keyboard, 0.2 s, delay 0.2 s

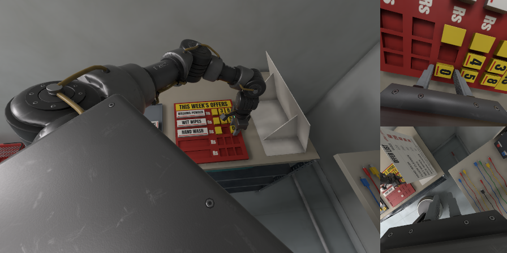R 596 250 152, 3 96 29, 96 6 -28, 20. L 220 689 423, 0 100 0, -9 0 100, 48. Base. Head 44 58. Camera 720, 0 85 53, 100 0 0

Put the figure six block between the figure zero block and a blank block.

L> a34 r16 s1
